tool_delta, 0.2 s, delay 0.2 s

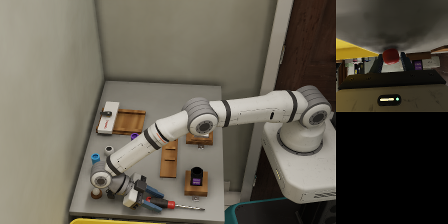R -30 1243 877, 83 55 -10, 12 0 99, 45. Camera 1262, 0 68 73, 100 0 0

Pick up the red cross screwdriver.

R500500500500500500455
